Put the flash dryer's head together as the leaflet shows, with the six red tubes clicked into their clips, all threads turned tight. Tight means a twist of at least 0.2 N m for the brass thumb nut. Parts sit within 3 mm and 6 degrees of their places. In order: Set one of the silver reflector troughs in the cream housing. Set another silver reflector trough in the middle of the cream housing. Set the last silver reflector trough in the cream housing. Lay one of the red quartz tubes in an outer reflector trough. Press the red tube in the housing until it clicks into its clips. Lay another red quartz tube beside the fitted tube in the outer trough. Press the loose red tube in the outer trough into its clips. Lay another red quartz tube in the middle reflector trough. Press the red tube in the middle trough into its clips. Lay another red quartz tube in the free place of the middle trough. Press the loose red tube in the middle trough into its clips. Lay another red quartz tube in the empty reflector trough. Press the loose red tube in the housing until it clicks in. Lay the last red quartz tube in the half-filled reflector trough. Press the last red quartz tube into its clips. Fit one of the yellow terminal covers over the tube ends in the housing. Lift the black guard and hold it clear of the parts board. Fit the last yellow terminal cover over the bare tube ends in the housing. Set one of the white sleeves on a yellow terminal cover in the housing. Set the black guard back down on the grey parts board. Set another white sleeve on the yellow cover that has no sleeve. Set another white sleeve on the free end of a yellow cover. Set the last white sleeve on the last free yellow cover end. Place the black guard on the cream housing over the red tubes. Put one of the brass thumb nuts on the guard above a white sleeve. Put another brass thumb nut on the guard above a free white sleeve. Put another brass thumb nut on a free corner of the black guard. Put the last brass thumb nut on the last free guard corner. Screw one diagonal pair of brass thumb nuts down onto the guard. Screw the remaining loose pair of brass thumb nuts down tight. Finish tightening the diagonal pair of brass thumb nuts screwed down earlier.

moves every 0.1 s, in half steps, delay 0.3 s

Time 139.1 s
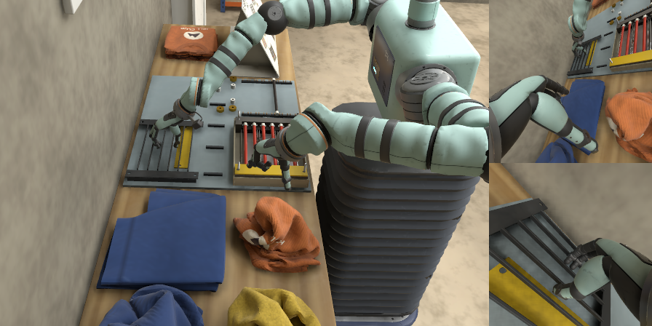C542 R451726524500600500400500501037t513514605i520564605m505565605e525642563 L517669432500600500577500436060t513511603i513411604m505464562e598611385

Ri500495500m500495500
Rt500505500i500495500m500495500
Rt500504500i500497500m500495500
Rt500503499m500498499
Rt501514496i499493498m500494497
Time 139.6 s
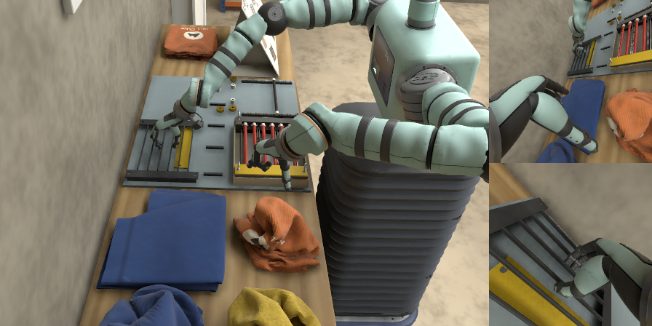C542 R451726524500600500400500501029t513518605i520560605m505560606e525642563 L517669432500600500577500436060t513511603i513411604m505464562e598611385

Rt502525492i498488497m500489496
Rt503528490i498487496m499487495
Rt503528490i499486496m499487495
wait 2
Ri498486496
L502498504t500499500i500501500
R504488501 L491510524500496500500t500493501i500507501
R504476501 L476524552500490500500t500490499i500511496
R503462503 L463534572500486500500t500488494i500515489
R504450504 L458542586499484501500t500487487i500511487
